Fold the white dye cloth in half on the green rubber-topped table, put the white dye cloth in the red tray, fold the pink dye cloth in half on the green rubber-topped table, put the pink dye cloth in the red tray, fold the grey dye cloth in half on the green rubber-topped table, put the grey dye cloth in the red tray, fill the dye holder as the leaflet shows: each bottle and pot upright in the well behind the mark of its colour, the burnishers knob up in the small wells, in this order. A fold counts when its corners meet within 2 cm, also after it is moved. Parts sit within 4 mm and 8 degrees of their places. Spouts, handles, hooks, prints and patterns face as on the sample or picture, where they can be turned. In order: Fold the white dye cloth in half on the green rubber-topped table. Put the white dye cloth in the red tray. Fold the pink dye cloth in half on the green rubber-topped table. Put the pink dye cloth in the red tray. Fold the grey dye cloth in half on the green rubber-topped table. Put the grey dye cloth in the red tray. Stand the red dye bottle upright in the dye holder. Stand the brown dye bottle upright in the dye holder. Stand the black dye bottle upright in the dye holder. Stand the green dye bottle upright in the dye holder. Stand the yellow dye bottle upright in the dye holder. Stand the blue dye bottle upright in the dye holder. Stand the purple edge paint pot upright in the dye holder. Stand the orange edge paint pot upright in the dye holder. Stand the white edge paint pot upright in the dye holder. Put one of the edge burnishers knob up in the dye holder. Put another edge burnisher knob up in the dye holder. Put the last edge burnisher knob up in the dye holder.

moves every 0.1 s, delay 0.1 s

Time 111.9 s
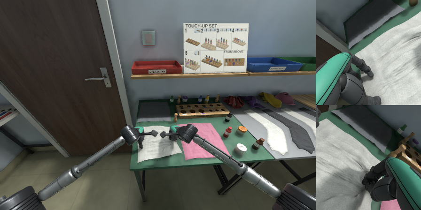C537 R525639349492600502490497599000t514551619i522553625m504557625r488550619l472551609e592594264 L479640347505600502505502400055t515495624i521440625m504409625r488442622l472410609e415595263 E500528

Li500505500r500506499
Li500505500r500506500
L500505500i500505500
Li500505500r500505500
Li500506499
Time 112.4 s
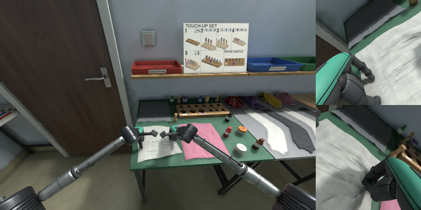C537 R525639349492600502490497599000t514551619i522553625m504557625r488550619l472551609e592593264 L479640347505600502505502400052t515495624i521447626m504409625r488449622l472410609e415595263 E500528

L500504499t500495501r499500500
Lt500485500i499505498m500503500r500483500
Lt501475498i499508496m500507500l500501500
L500505500t502468496i499510495m501509500
Lt502471495i499510496m501510500r500497500
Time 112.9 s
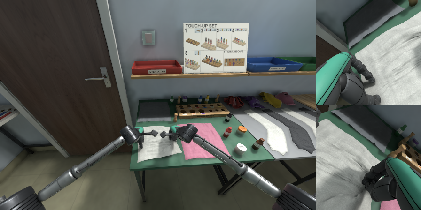C537 R525639349492600502490497599000t514551619i522553625m504557625r488550619l472551609e592593264 L479640347505600501505501400042t515489624i520455623m504409625r487440622l472410609e415595263 E500528

L500504500t501481495i499507497m500512499r500504500l500502501
Lt501487496m500512499r500507500
Lt501487496m500512499r500507500
L500505498t502486496m500509500l501499500
Lt502486496m500508500r500504500
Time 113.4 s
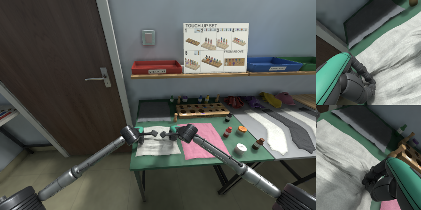C537 R525639349492600502490497599000t514551619i522553625m504557625r488550619l472551609e592593263 L479640347505600502505502400012t515467622i520459622m504421624r488443622l472413610e415595263 E500528

hold
Lt502486495i499508496m500508499r500503500
Lt502485495
Lm500507499r500502500
hold
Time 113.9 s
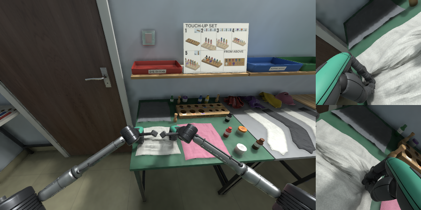C537 R525639349492600502490497599000t514551619i522553625m504557625r488550619l472551609e592593263 L479640347505600502505502400009t515465622i520457623m504424624r488446622l473413610e415595263 E500528

Lm500505500
Lr500501500
Lt504476489i499515492m500508499
L500504498t505472486i498517490m500509498l500499500
L500503498t505472486i498518490m500509498r500501500
Lm500507499r500501500
L499502500t507475487r500502500
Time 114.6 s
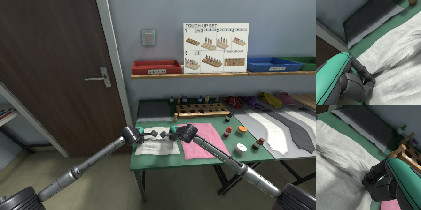C537 R525639349492600502490497599000t514551619i522553625m504557625r488550619l472551609e592593263 L479640347505600502505501400000t512459620i521457623m504433622r488448622l472412610e415595262 E500528

Lm500503500r500503500
Lt508482491i498513492
Lr500503499
Lt508482491m501503499
Lt508482490m501504499r500503499
hold
Lr500501500
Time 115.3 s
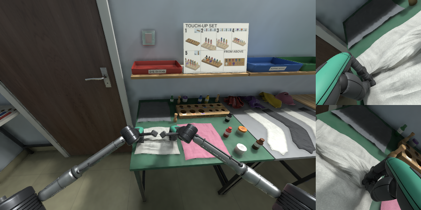C537 R525639349492600502490497599000t514551619i522553625m504557625r488550619l472551609e592593263 L479640347505600501505501400000t511452617i520461621m505436623r488453621l472412610e415595263 E500528

hold
hold
R500499501 L499500500
R500496501 L499497501499501500500
R500493502 L499494502
R501492502 L500492502
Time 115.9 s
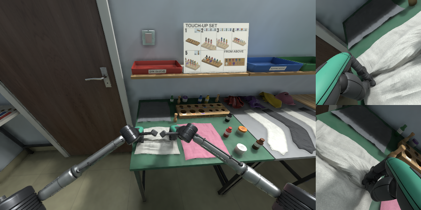C537 R525638349492600502490497599000t514551619i522554625m504557626r488550619l472551609e592593264 L479639347505600501504500400000t511451617i520462621m505437623r488453621l472412610e415595263 E500528

R501491501499500500500 L500491501t508483491
R500490501 L500490501500501499500
R500489502 L499489502
R500488503 L499488503
R500487503499500500500 L499487503t508483491
